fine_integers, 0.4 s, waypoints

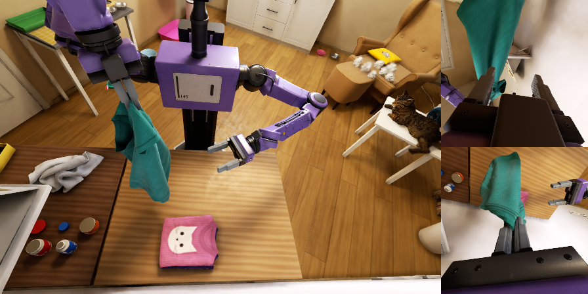R 491 -120 554, 17 18 -97, -50 86 7, 7. L 481 85 317, 44 -89 -5, 90 44 0, 69. Base. Camera 817 48 883, -56 8 -82, -1 100 10
49120,-11994,55412,-7444,28210,1940,685,48109,8483,31655,8914,14337,-8452,6895,0,0,0

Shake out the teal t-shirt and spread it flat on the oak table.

48497,-12066,55273,-12252,26592,1004,702,48082,8081,31507,9173,14244,-8734,6895,1,0,5
